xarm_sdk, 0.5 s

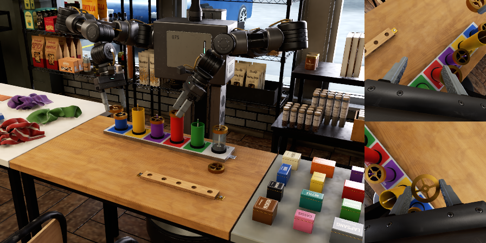R 546 -144 157, 21 32 -93, 84 -55 0, 58. L 537 115 177, 28 -49 -83, -87 -50 0, 74. Base. Camera 1736 604 669, -86 -34 -38, -37 93 1
right.set_servo_cartesian([546.0, -144.2, 157.2, 179.8, -22.3, 56.9])
right.set_gripper_position(449)
left.set_servo_cartesian([537.4, 114.7, 177.2, 179.7, -34.3, -60.1])
left.set_gripper_position(570)
base.move(0.0, 0.0, 0.0)

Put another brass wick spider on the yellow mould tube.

right.set_servo_cartesian([458.5, -102.3, 172.8, 180.2, -21.9, 76.1])
right.set_gripper_position(396)
left.set_servo_cartesian([583.8, 235.5, 167.3, 179.9, -28.1, -59.9])
left.set_gripper_position(574)
base.move(-0.1, 0.0, 0.0)
